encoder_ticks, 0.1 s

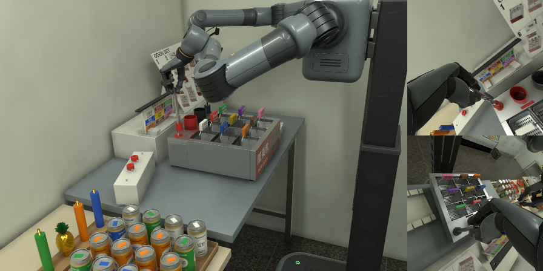R joints 61 52 -54 81 101 -91 -84, 594 -207 298, 11 -19 -98, -52 82 -22, 4, tips 16 37 123, 25 62 124, 6 53 123, -13 41 58. L joints 50 44 -58 111 31 -82 69, 598 60 316, 0 1 -100, -100 3 0, 3, tips 17 -38 123, 25 -59 125, 6 -55 124, -13 -42 57. Torso joints 787. Base. Camera -81 1285 741, 39 -83 -40, -91 -40 -5
2747,2640,1436,2973,3202,1014,1098,4,16,37,123,25,62,124,6,53,123,-13,41,58,2622,2543,1393,3311,2406,1117,2831,3,17,-38,123,25,-59,125,6,-55,124,-13,-42,57,787,0,0,2048

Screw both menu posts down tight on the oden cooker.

2746,2642,1436,2981,3202,1015,1103,0,18,50,119,24,55,122,6,51,122,-13,42,57,2621,2545,1394,3314,2406,1116,2832,0,20,-62,112,24,-44,119,6,-44,118,-13,-41,57,787,0,0,2048
